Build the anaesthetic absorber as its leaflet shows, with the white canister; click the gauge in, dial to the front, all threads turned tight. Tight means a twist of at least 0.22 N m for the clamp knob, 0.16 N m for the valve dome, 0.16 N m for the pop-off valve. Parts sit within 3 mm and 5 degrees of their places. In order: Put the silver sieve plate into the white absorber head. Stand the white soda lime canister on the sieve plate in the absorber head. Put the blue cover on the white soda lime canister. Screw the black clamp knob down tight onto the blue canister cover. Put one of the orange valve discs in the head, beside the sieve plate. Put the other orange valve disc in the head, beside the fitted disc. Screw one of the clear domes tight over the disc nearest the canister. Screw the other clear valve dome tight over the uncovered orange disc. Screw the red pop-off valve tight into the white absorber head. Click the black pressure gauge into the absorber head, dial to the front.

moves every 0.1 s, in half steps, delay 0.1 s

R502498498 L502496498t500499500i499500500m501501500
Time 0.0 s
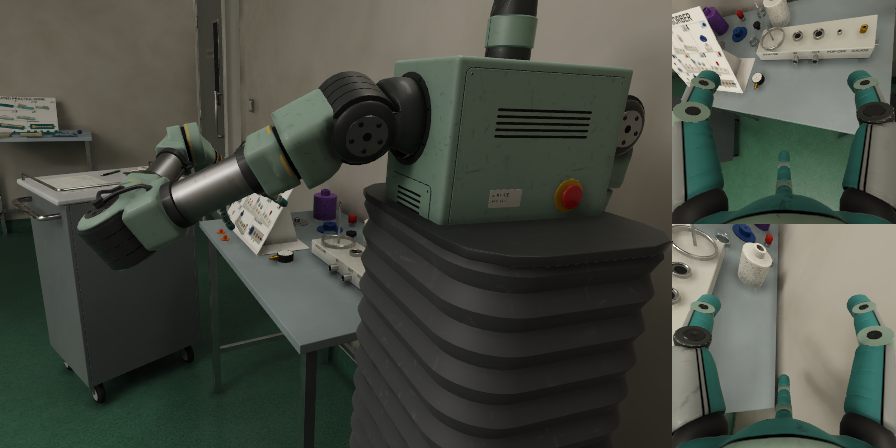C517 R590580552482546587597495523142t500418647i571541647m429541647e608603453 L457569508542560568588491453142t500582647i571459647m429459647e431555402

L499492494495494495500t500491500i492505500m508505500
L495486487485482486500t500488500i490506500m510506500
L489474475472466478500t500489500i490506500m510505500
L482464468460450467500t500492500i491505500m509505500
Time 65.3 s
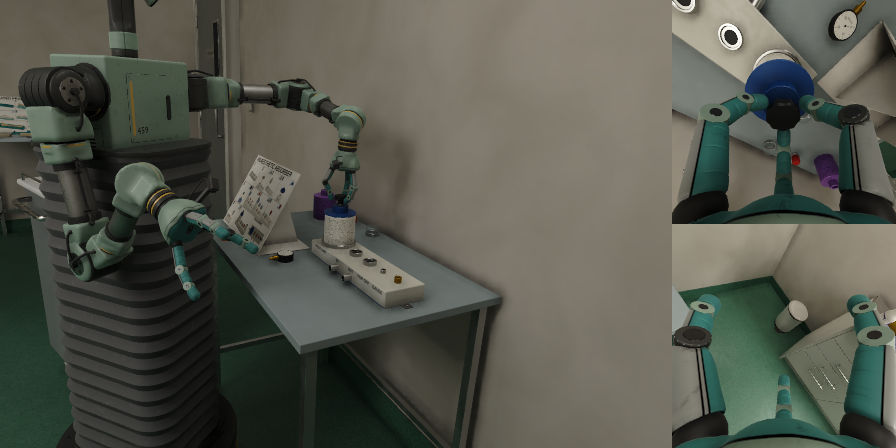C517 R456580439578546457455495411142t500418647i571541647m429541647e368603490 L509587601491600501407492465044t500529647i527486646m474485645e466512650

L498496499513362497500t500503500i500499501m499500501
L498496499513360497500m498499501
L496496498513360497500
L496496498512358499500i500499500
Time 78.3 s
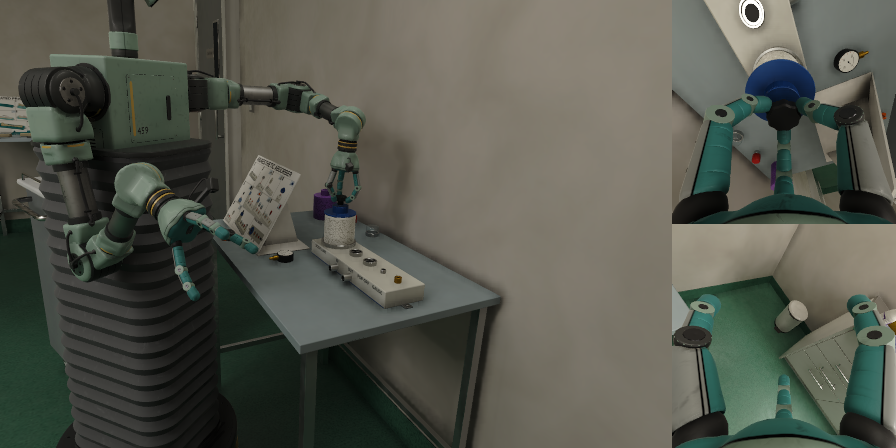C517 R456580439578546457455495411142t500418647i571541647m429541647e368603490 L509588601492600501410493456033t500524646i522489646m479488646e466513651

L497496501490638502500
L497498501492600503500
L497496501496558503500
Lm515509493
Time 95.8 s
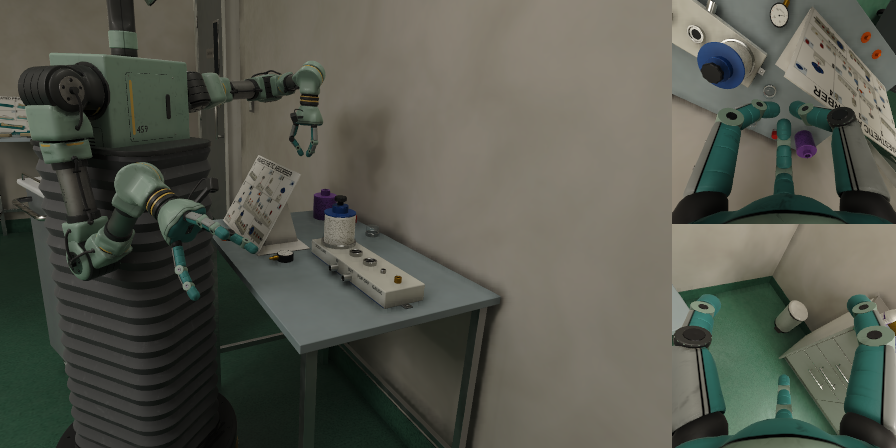C517 R456580439578546457455495411142t500418647i571541647m429541647e368603490 L478555620494600500401494492019t500518647i515491646m485491646e438508675

L493494501
hold
hold
B500498504
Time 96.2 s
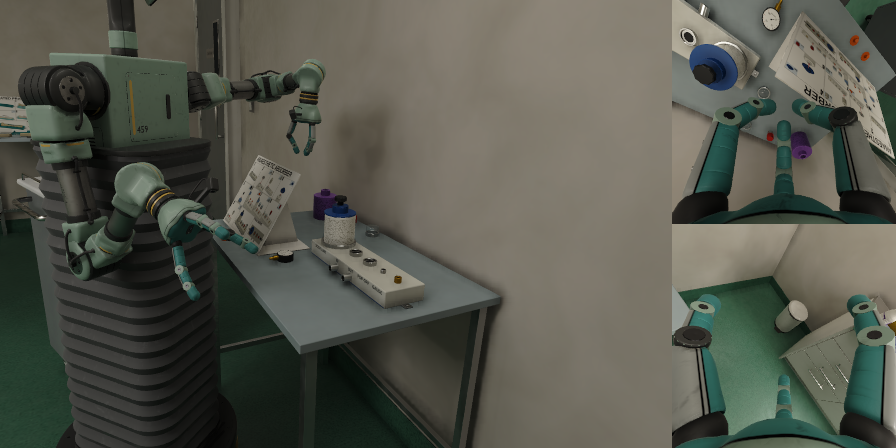C517 R456580439578546457455495411142t500418647i571541647m429541647e368603490 L477554621492600500401492492022t500519647i516490647m483490647e438508675

B502491517
B504481534
B506472549
B508466559
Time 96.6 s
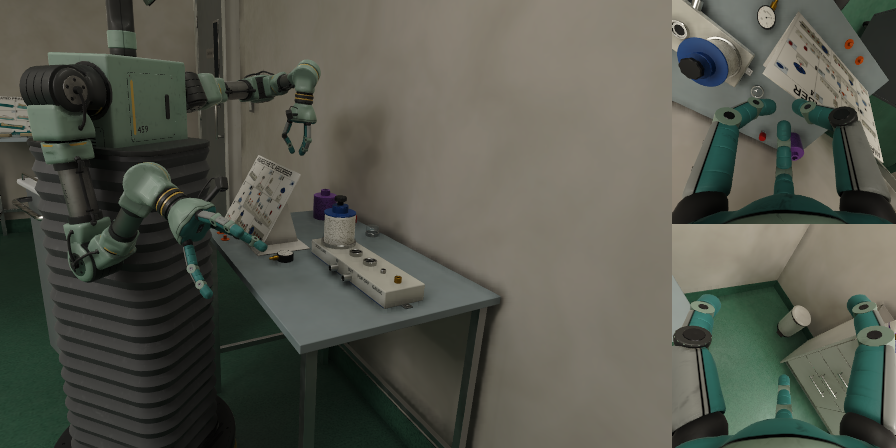C517 R465580442581546465463494407142t500418647i571541647m429541647e372603483 L469555624492600498402492483022t500519647i516490647m483490647e426507673

B509463565
B509464565
B508467559
B507473549
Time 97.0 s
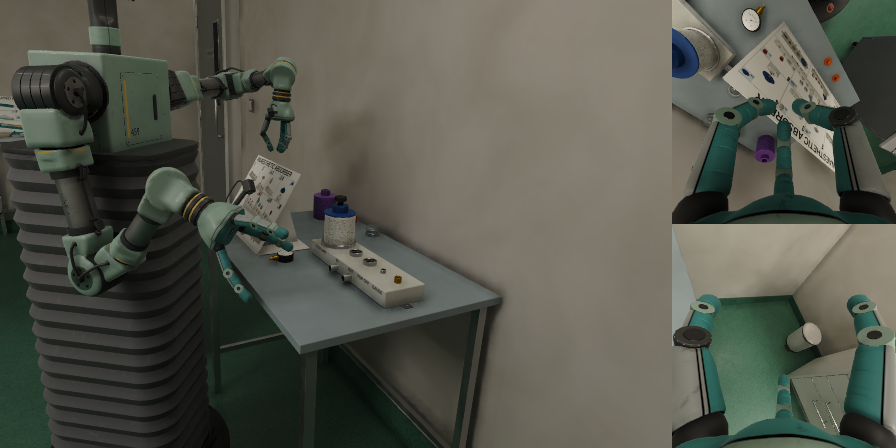C517 R481580445587546481481495402142t500418647i571541647m429541647e383603470 L451554625492600498407492465022t500519647i516490647m483490647e400508667

B505482534
B502492516
hold
hold
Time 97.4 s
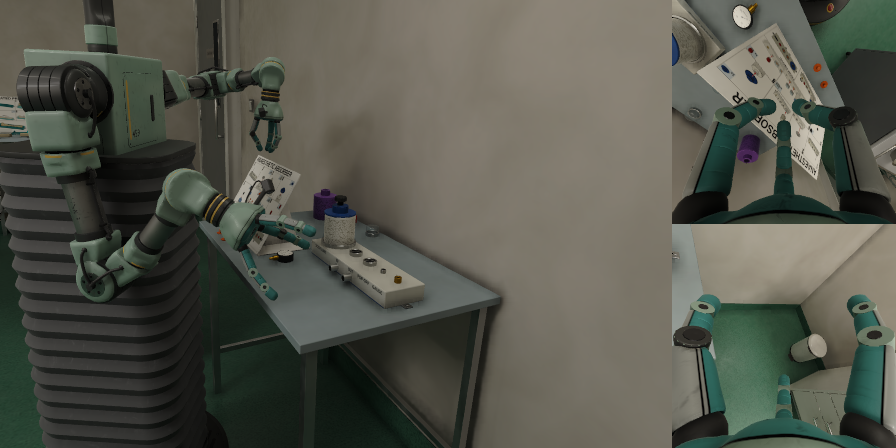C517 R487580448588546486487495401142t500418647i571541647m429541647e387603466 L446554626492600497409492459022t500519647i516490647m483490647e391508664

hold
hold
hold
L487516495
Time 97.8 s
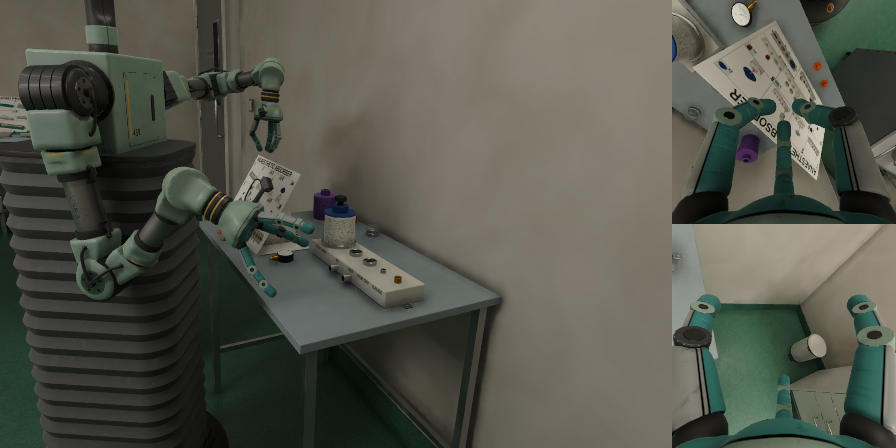C517 R487580449588546486487495401142t500418647i571541647m429541647e387603467 L446555627493600497409492459022t500519647i516490647m483490647e391508664

L472540502500498500500
L449574510
L435596512500496500500
R496496501 L425612510500496500500
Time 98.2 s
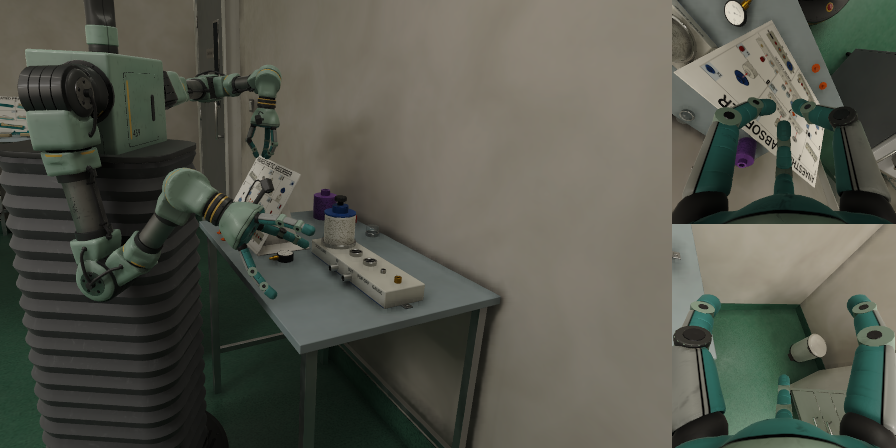C517 R487580448588546486487495401142t500418647i571541647m429541647e387603466 L441562627492600497410492458022t500519647i516490647m483490647e387510665

L423618509500496500500
L422622507500496500500
L423622509500496500500e428528496
L423624509500496500500
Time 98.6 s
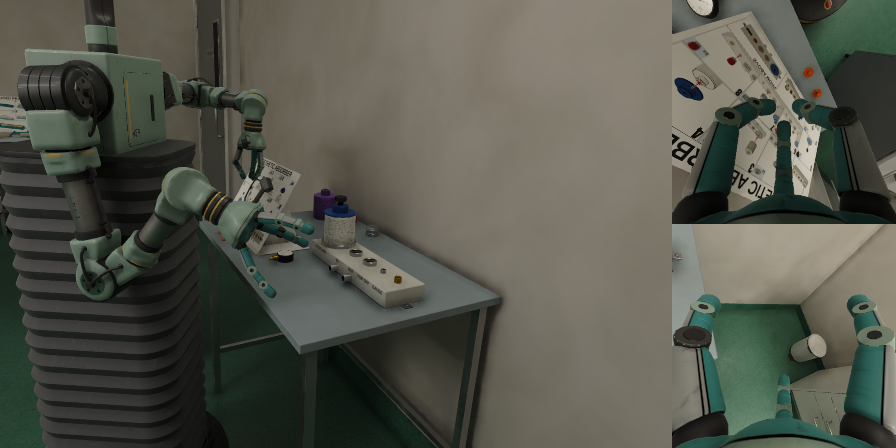C517 R487580448588546486487495401142t500418647i571541647m429541647e387603467 L430582629492600497411492456022t500519647i516490647m483490647e375515665

L426624509499496499500
L426626509499496499500e469490499
L426626509500494500500e493480501
L430622508e518476505
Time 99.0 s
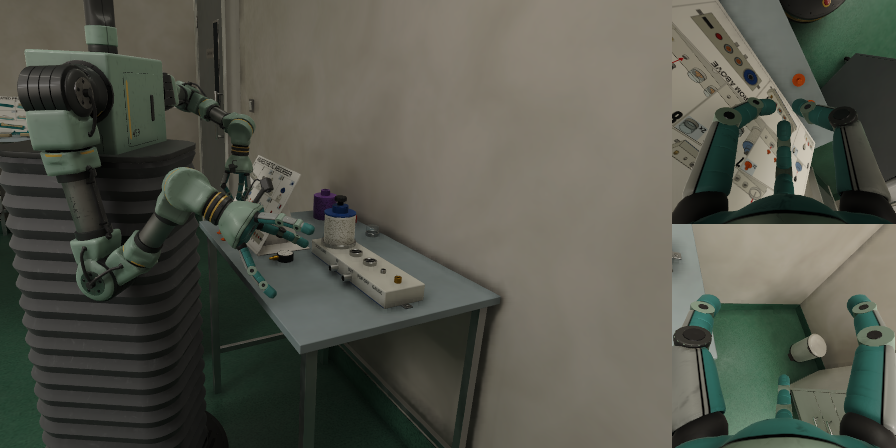C517 R487580448588546486487495401142t500418647i571541647m429541647e387602467 L417605631492600496412491453022t500519647i516490647m483490647e366517665

L440614506500496500500e541484506
L456596503e548494504
L472574502e549502503
L486546500
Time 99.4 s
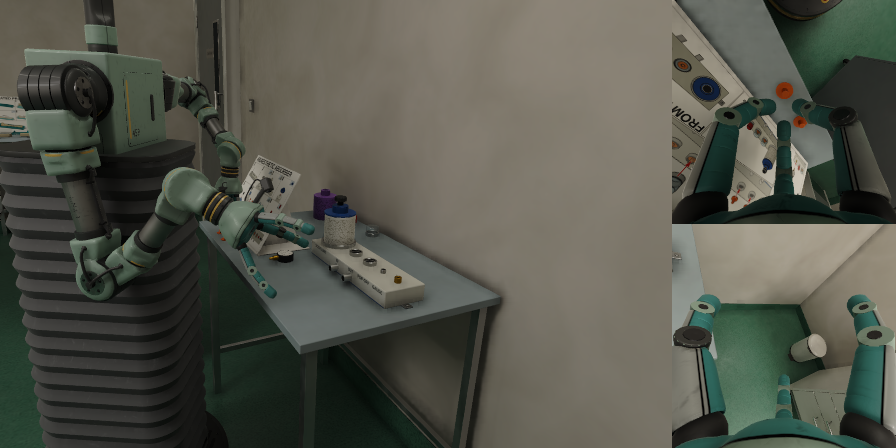C517 R487580448588546486487495401142t500418647i571541647m429541647e387602467 L409622632492600496413491452022t500519647i516490647m483490647e372515665

hold
hold
hold
hold
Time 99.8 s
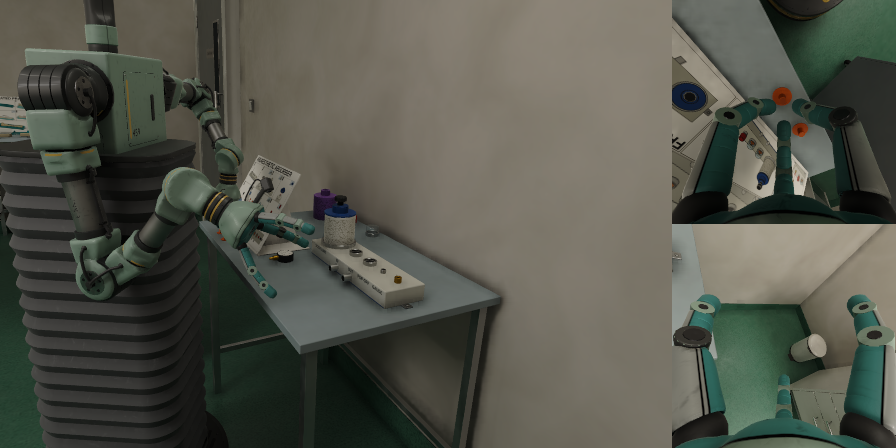C517 R487580448588546486487495401142t500418647i571541647m429541647e387602466 L408625632492600496413491452022t500519647i516490647m483490647e375515665

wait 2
L497518500
L496538498
L496552498
L499550499
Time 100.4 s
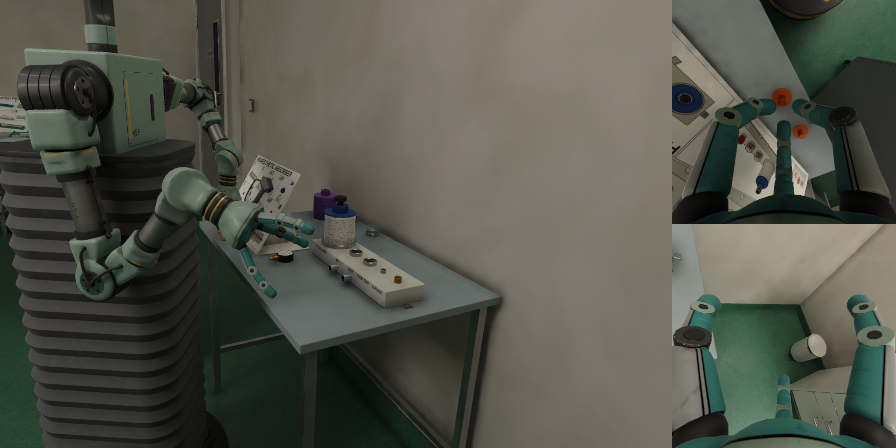C517 R487580448588546486487495401142t500418647i571541647m429541647e387602466 L408628633492600496413491452022t500519647i516490647m483490647e379517665

L499534499
L499518499
hold
Lt500495500i496503500m503502500
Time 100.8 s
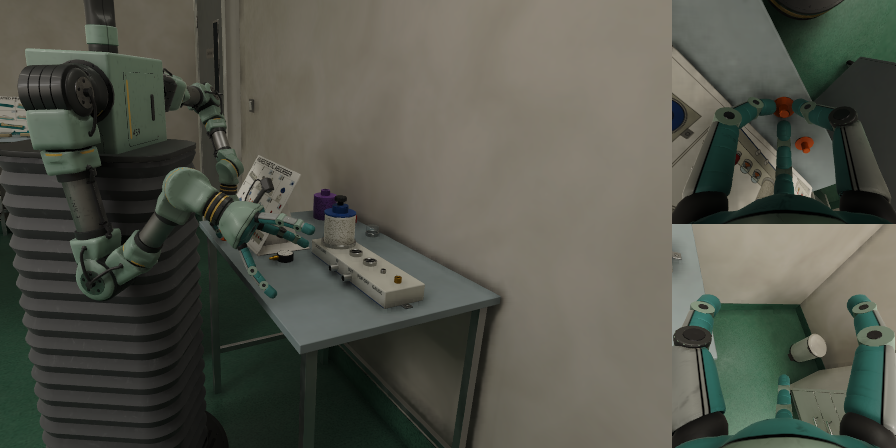C517 R487580448588546486487495401142t500418647i571541647m429541647e387602467 L408634633492600496413491452022t500519647i516490647m483490647e383519665

Lt500494500i495503500m504502500
Lt500494500m504503500
Lt500494500i495503500m504503500
Lt500494500i495503500m504503500
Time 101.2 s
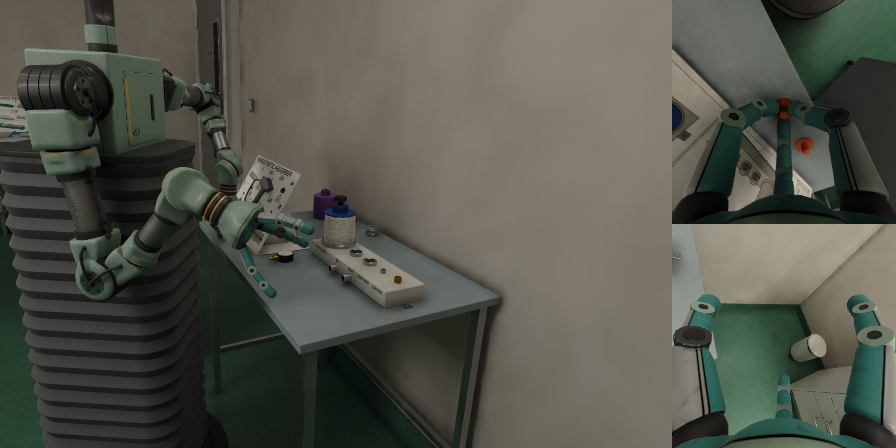C517 R487580448588546486487495401142t500418647i571541647m429541647e387602466 L408634633492600496413491452012t500514647i512493647m487493647e383519665

Lt500494500i495503500m505502500
Lt500497498i496502498m503502498
Lt500494496i492505495m507504495
L497498497499500499500t500491494i488507492m511507492
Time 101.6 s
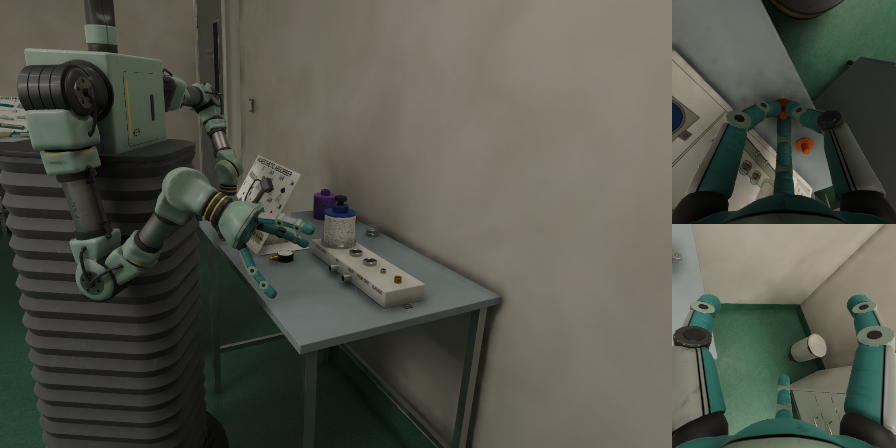C517 R487580448588546486487495401142t500418647i571541647m429541647e387602467 L408634633492600496413491452008t500511648i510494648m488493647e383519665

Li488507492m512507493
Lm511506494
hold
hold
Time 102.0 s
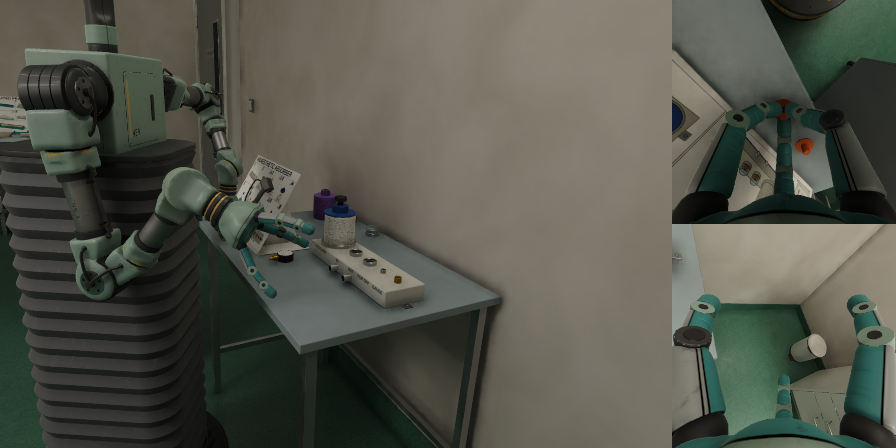C517 R487580448588546486487495401142t500418647i571541647m429541647e387602467 L408634632493600495413491452007t500510646i510494647m489494646e383519665

L500476497
L503456494
L512444483501496499500
L525448465503492500500
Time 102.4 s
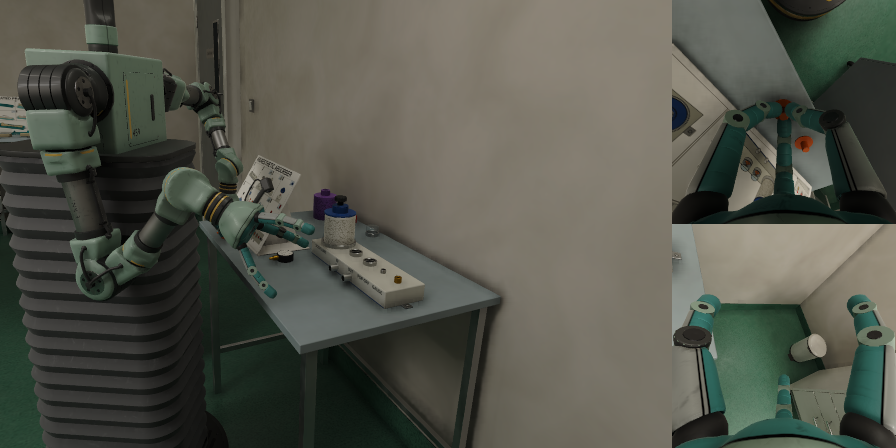C517 R487580448588546486487495401142t500418647i571541647m429541647e387602467 L408631632493600495413491452007t500510646i510494647m489494646e379517665

L546456441503486500500
L568464420504482502500
L583470404504478502500
L591472396504476502500
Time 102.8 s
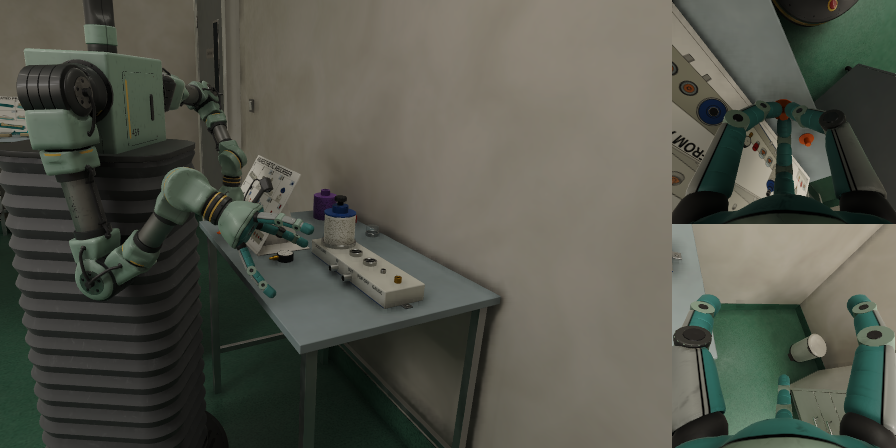C517 R487580448588546486487495401142t500418647i571541647m429541647e387602466 L416624623493600497417492445007t500510646i510494647m489494646e388519664

L593472391504474502500
L596470391503474500500
L596470391503472500500
L598470394503470500500
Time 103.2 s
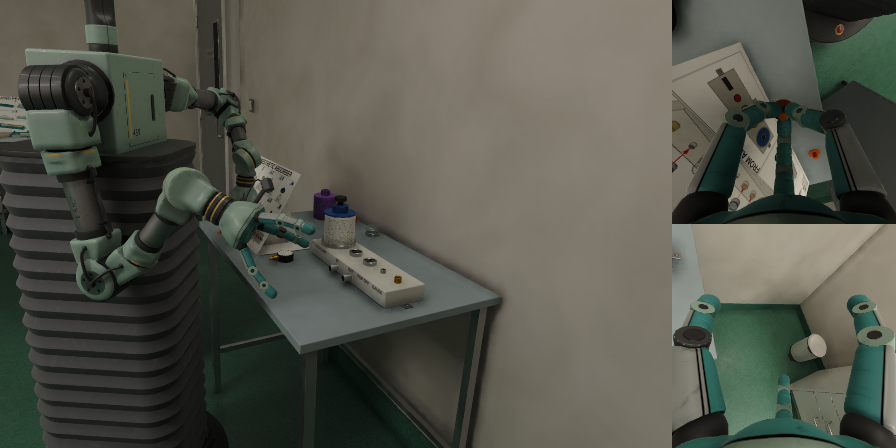C517 R487580448588546486487495401142t500418647i571541647m429541647e387602467 L430621609492600498424492435007t500510646i510494647m489494646e404523660

L601472397504468499500
L604472400504466499500
L609472403504462499500
L614470408504460499500
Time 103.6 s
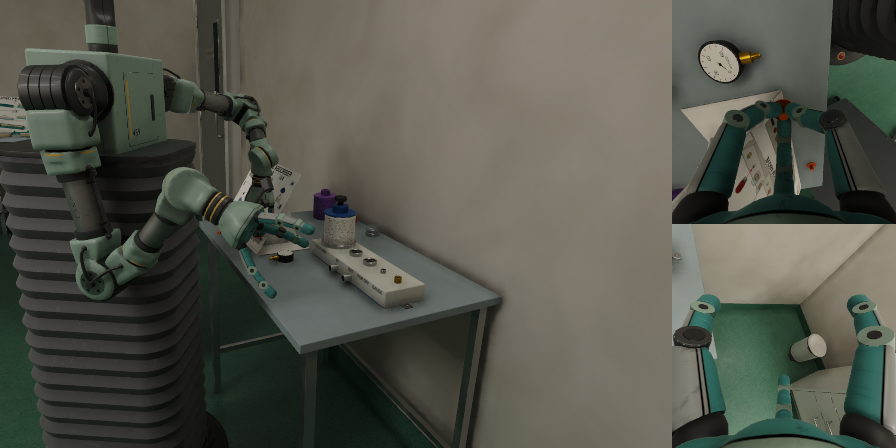C517 R487580448588546486487495401142t500418647i571541647m429541647e387602467 L448616591493600499438494421007t500510646i510494647m489494646e428528647

L616470413506456497500
L619472419504454496500
L624474431504450496500
L629474439503446494500
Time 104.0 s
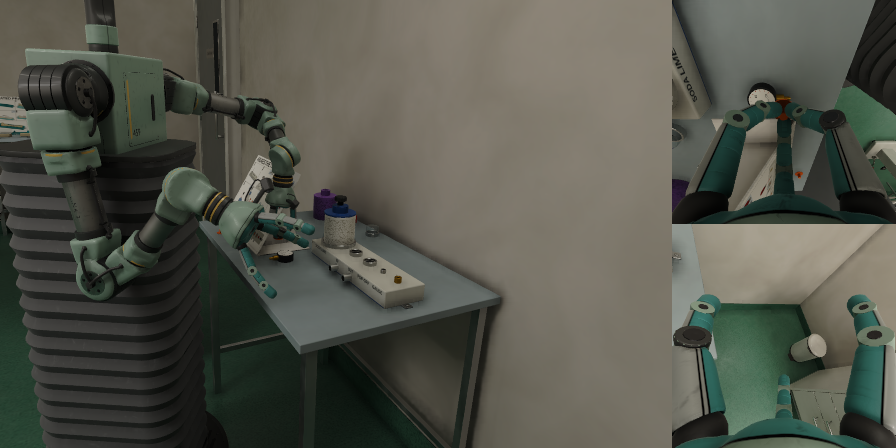C517 R487580448588546486487495401142t500418647i571541647m429541647e387602467 L467612577494600500459497409007t500510646i510494647m489494646e443529634

L635476456502440493500
L638480469500434492500
L640484489499430493500
L640490506497428491500
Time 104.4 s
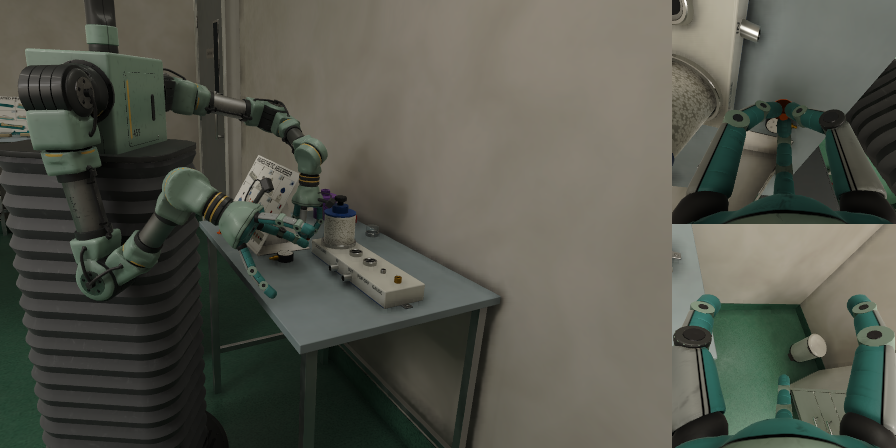C517 R487580448588546486487495401142t500418647i571541647m429541647e387602467 L490609570497600499492499400006t500510646i510494647m489494646e451529623

L638494522495428491500
L632498530492430491500
L616504531490440493500
L594512527492452494500
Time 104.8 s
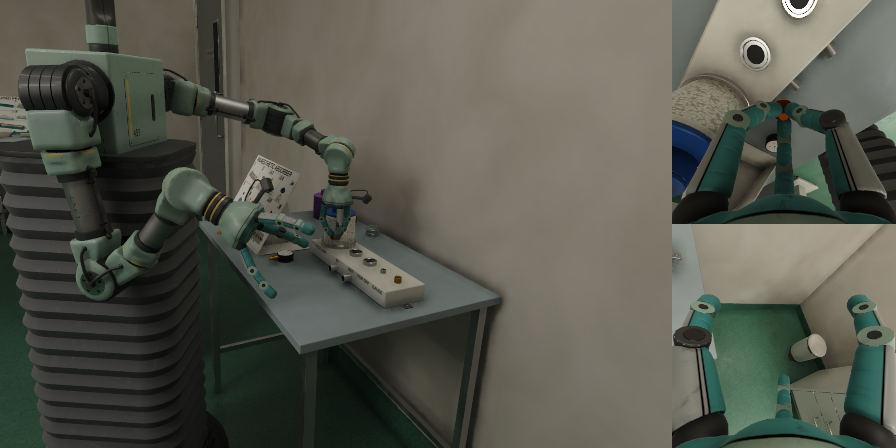C517 R487580448588546486487495401142t500418647i571541647m429541647e387602467 L512609573501600496530495405007t500510646i510494647m489494646e456532614

L562524519493468496500
L535532511496480496500
L514526506
hold
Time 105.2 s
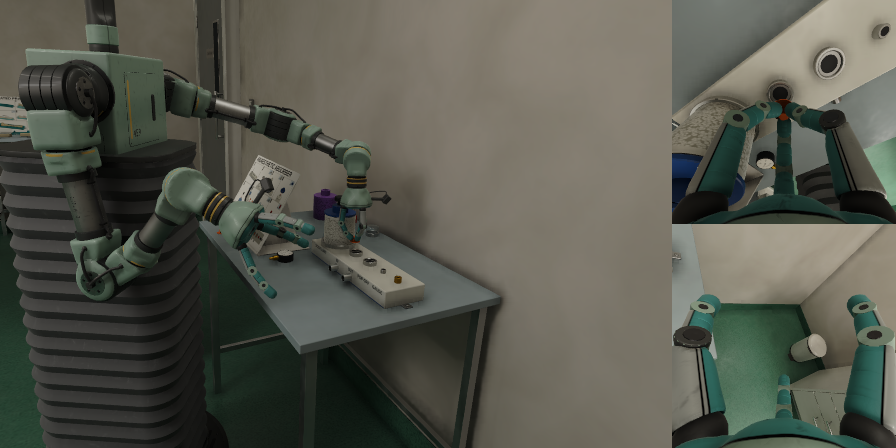C517 R487580448588546486487495401142t500418647i571541647m429541647e387602467 L523613576504600492547491412006t500510646i510494647m489494646e458535608

hold
hold
hold
hold
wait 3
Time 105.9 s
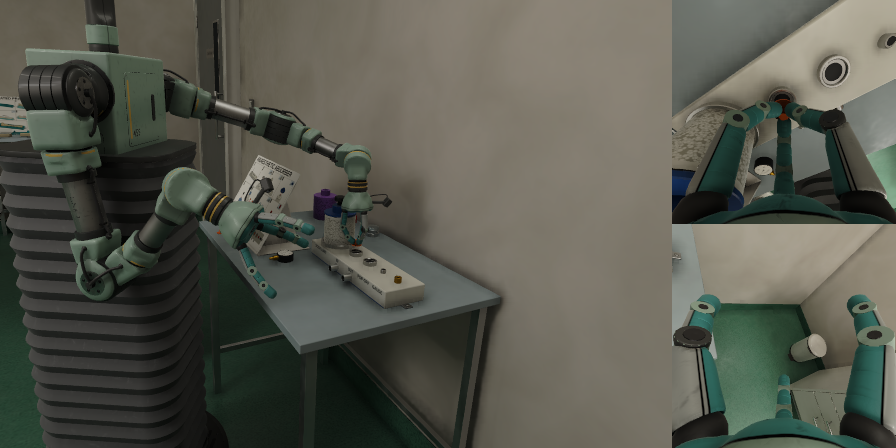C517 R487580448588546486487495401142t500418647i571541647m429541647e387602467 L523614577505600492548491413006t500510646i510494647m489494646e457536608

hold
L496496501
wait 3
L497508497501500501500
L497520497
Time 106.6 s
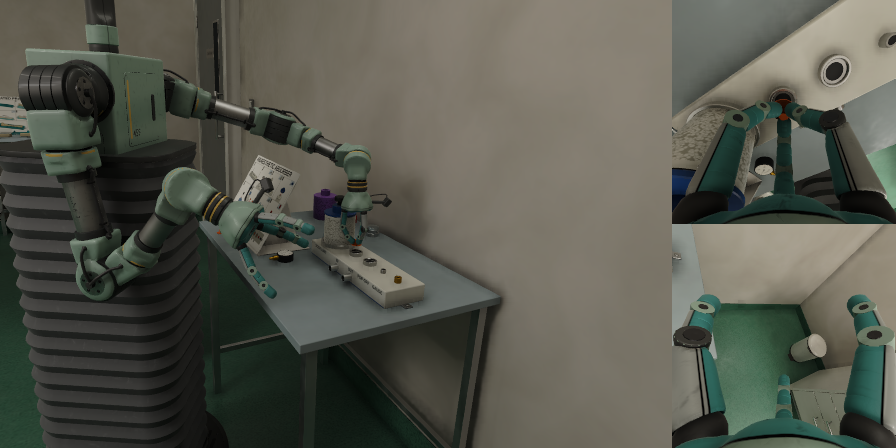C517 R487580448588546486487495401142t500418647i571541647m429541647e387602467 L523614577505600492548491413006t500510646i510494647m489494646e457536608

L497528494
L496526496501500501500
L497522497
L496516498
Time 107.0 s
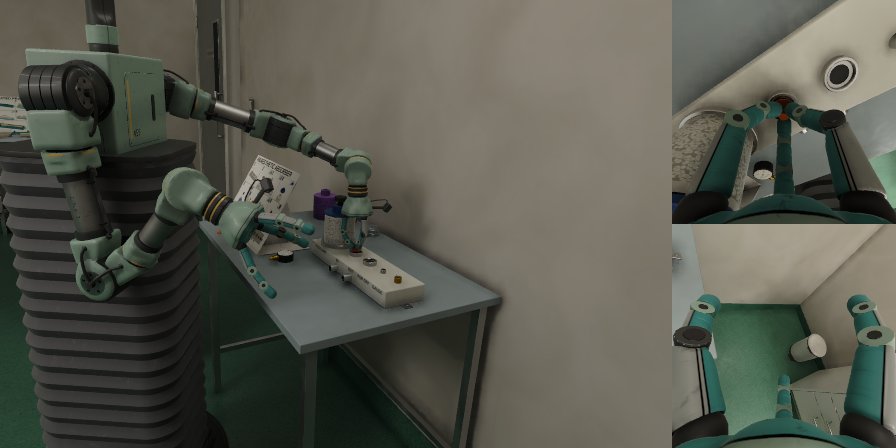C517 R487580448588546486487495401142t500418647i571541647m429541647e387602467 L523619576504600493548492413006t500510646i510494647m489494646e458538605

L497510500
hold
hold
hold
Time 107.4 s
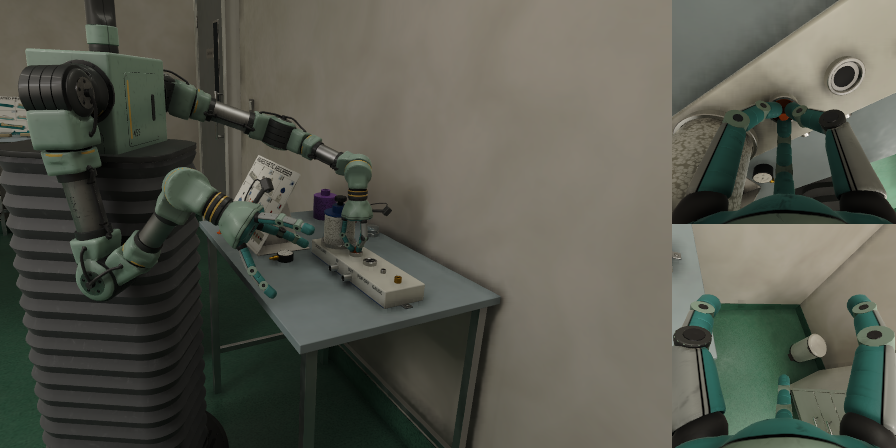C517 R487580448588546486487495401142t500418647i571541647m429541647e387602467 L523621576504600493548492413006t500510646i510494647m489494646e458539604

Lt500494497i491504495m509504496
L496498498500498500500t500498499i497501499m503501499
Lt500501500i501500500m499500500
Lt500502500i502499500m498499500
Lt500503500i503499500m497499500
Lt500504500i503498500m496498500
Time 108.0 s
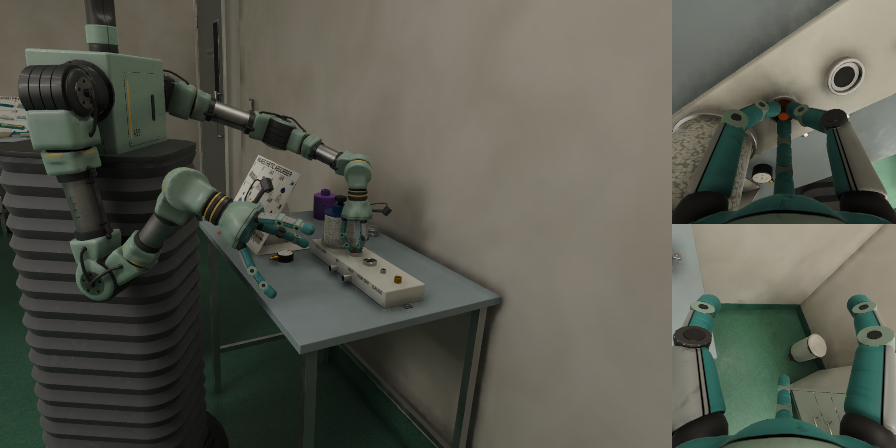C517 R487580448588546486487495401142t500418647i571541647m429541647e387602467 L523621576504600493549492413011t500513647i512493647m487493646e458539604

Li503498500
L497496500t500503500i504498500m496498500
R497494494494496505500 L497484500i504498500m496498500
R499490484484488515500 L497460500t500503500i503498500
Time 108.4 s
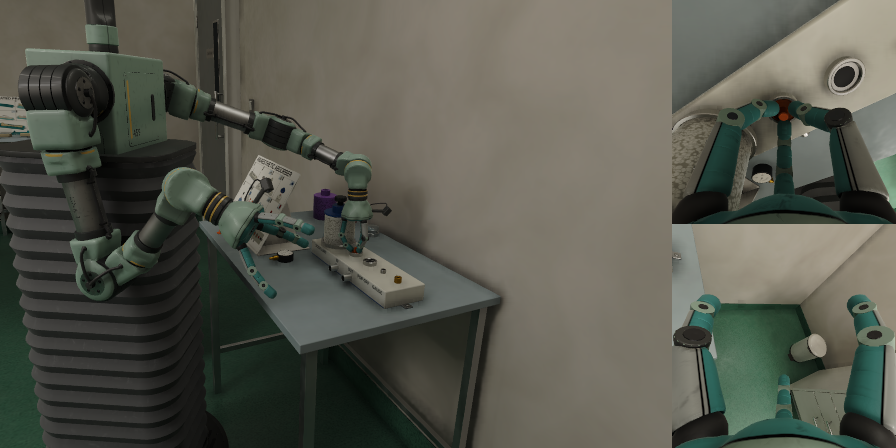C517 R487580448587547486487494401142t500418647i571541647m429541647e387602466 L523620576504600493549492413017t500516646i514492646m484491646e458539604

R502482470468474527500 L494426500500492500500t500504500i504498501m497498501
R504474458453460541500 L490394504500480503500t500503500i502499500m500499500
R506470448445448549500 L484372507500468503500i501499500
R505468441442438555500e628440400 L483360508498460504500m501500500
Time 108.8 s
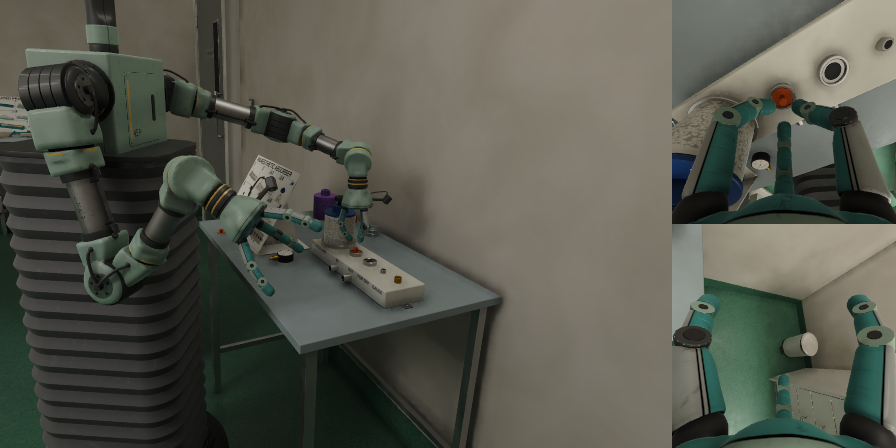C517 R488577443580560490509473404142t500418647i571541647m429541647e400599456 L522607577504600493556493418023t500519646i517490646m482490646e458531610

R508468438443434553500e612428374 L478358509498454504500
R506468437447430549500e579410327 L477358511500452506500
R505472441455434545500e546396303 L470360515500450506500
R502478449466444537500e522396321 L457362521498448507500
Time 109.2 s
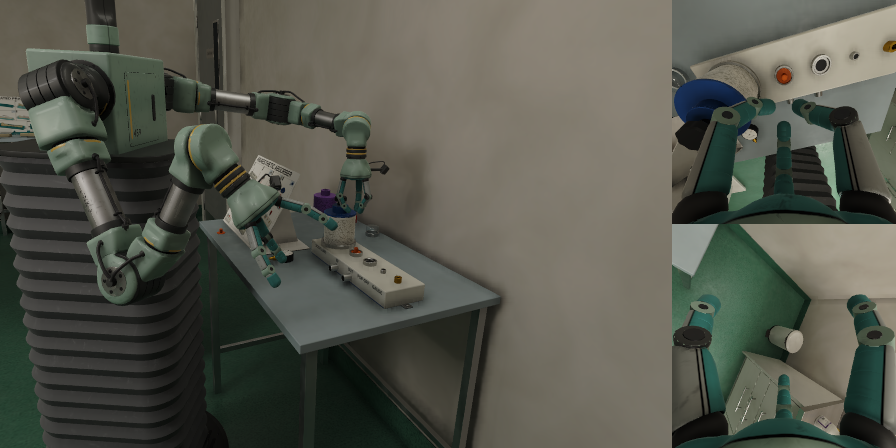C517 R489574435565576496546456423142t500418647i571541647m429541647e412591440 L520587579503600494573493432023t500519646i517490646m483490646e457522616

R497486462478458529500e509414369 L439370532498444507500e470442556
R494490479e504448428 L418390547500440508500
Re504476472 L400414560500440508500
L386442571500444508500
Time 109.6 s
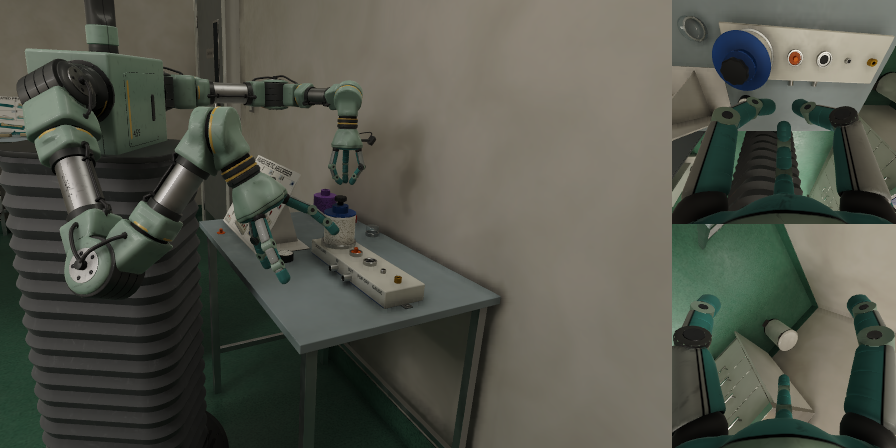C517 R489572429553585498568456441142t500418647i571541647m429541647e415576415 L510568583502600494591496458023t500519646i517490646m483490646e452511625

L379464575500448506500
L374482576500450506500
L371492576500452506500
L370498575501452507500
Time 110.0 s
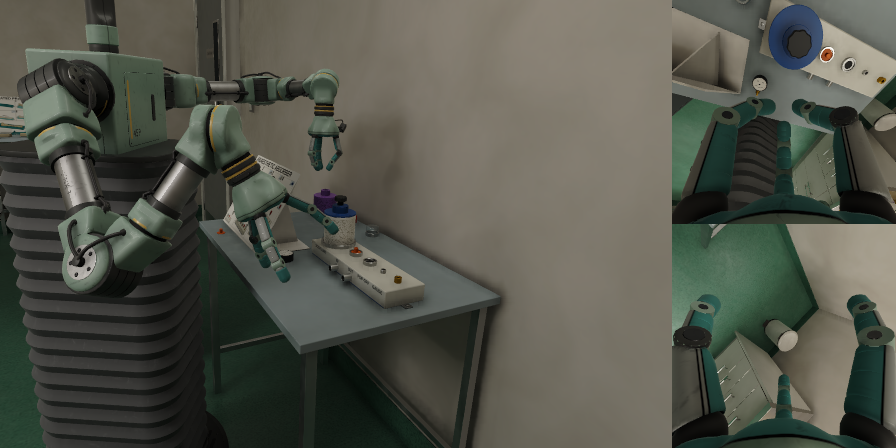C517 R489572430553585499569456442142t500418647i571541647m429541647e414575414 L489562597500600494599499489023t500519646i517490646m483490646e434510645

L370498575501454507500
L370498575501454507500
L371498576500454506500
L371498576501454504500
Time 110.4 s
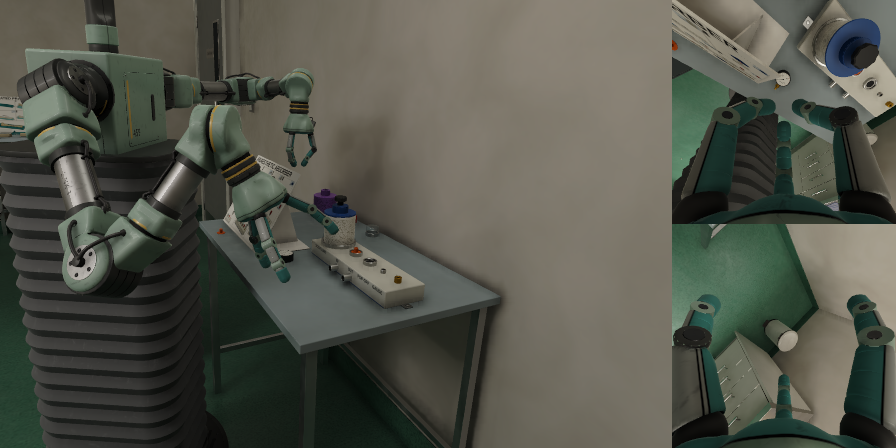C517 R489572430553585499569456442142t500418647i571541647m429541647e414575414 L469562609499600494599502515023t500519646i517490646m483490646e415511657

L371502576503452506500
L370508575503450506500
R499498499 L372518573501446507500
L374530571501444507500
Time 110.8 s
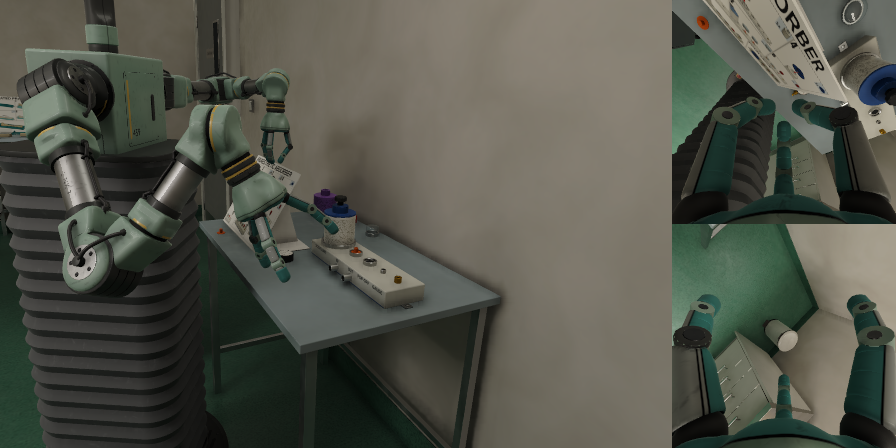C517 R489572430553585499569456442142t500418647i571541647m429541647e415575414 L451563620498600495592504538023t500519646i517490646m483490646e398511663

L379542569503440506500
L383554568504436507500
L386566565504432507500e369496494
L393576561504430507500e382500487
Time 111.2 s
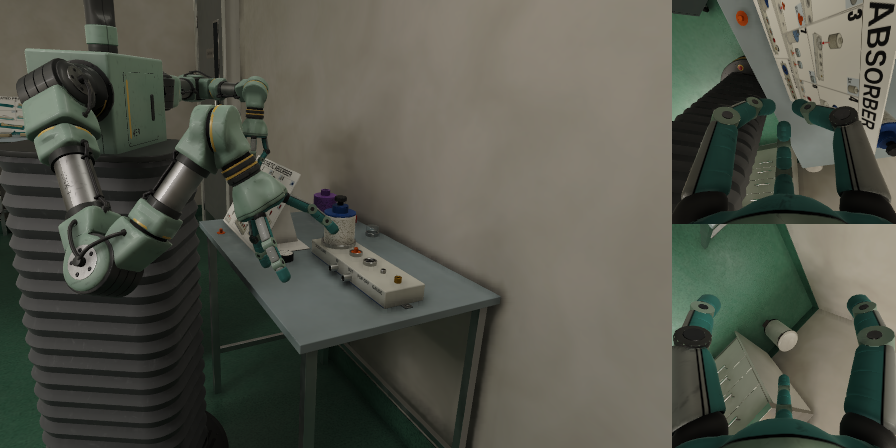C517 R489572430553585499569456442142t500418647i571541647m429541647e415575414 L430572633496600495571506570023t500519646i517490646m483490646e368510665

L396586559504428507500e389504483
L400590557505428506500
L402592556505428506500
L405590553505428506500
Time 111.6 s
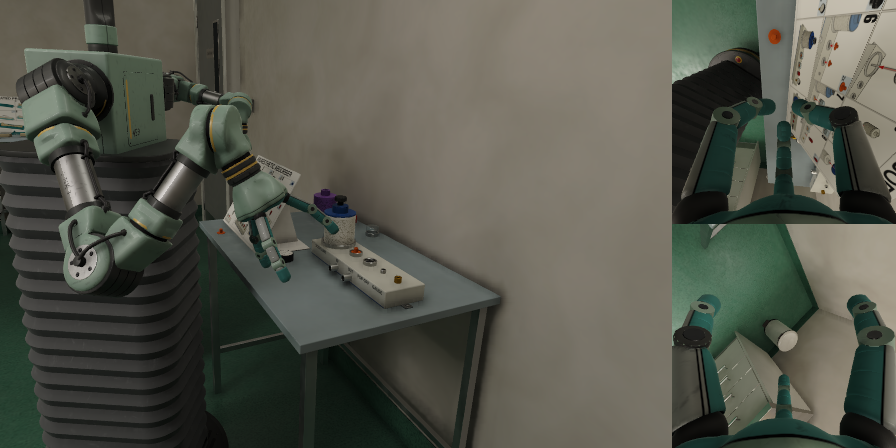C517 R489572430553585499569456442142t500418647i571541647m429541647e415575414 L414586643494600495538507592023t500519646i517490646m483490646e350510662

L413584548505434506500
L429568539504448504500e451516480
L448548527504462504500e468518486
L468526516e482512492
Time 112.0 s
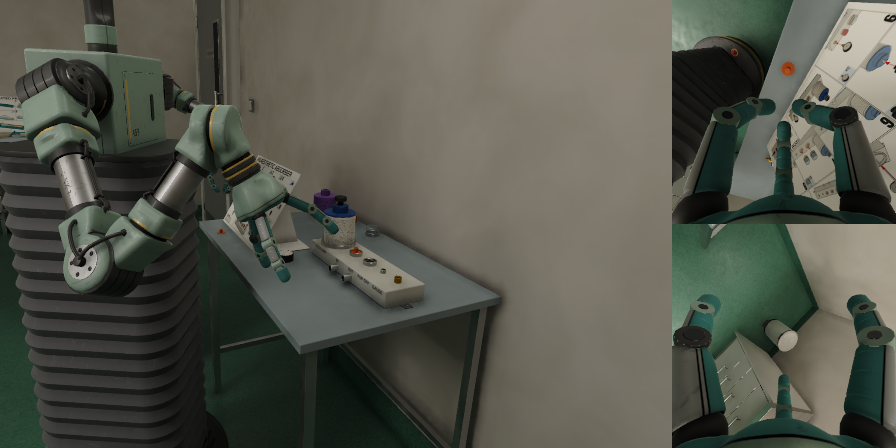C517 R489572430553585499569456442142t500418647i571541647m429541647e415575414 L402598650493600495506505600023t500519646i517490646m483490646e341512659

hold
hold
hold
hold
hold
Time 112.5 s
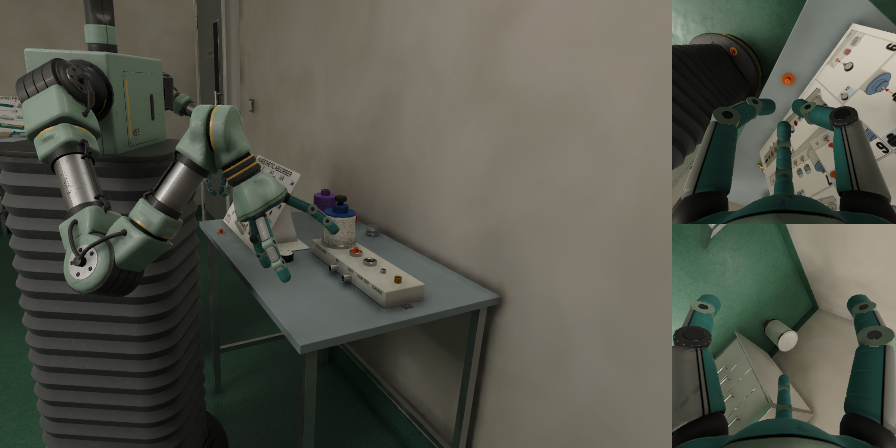C517 R489572430553585499569456442142t500418647i571541647m429541647e415575414 L400600651492600496502504600023t500519646i517490646m483490646e340513658

hold
hold
R496496498 L500498497
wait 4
R499504499e501506499 L499504499e501508501
R499518499e501520499 L499518499e501522501
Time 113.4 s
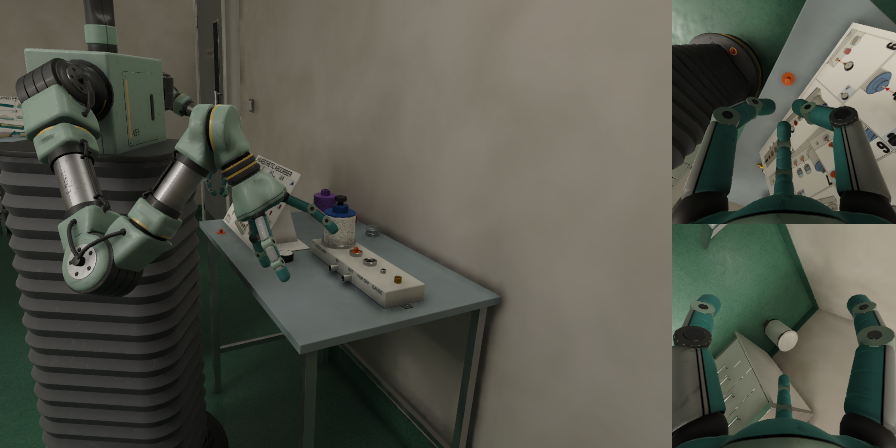C517 R489572430553585499569456442142t500418647i571541647m429541647e415575414 L400600651492600496502504600023t500519646i517490646m483490646e340513658

R499538499e501540501 L499536499e501540501
R497556500e500558508 L499554499e504554502
R497566497e498568513 L499564499e504560502
R497562497e500566508 L499562499e504560502
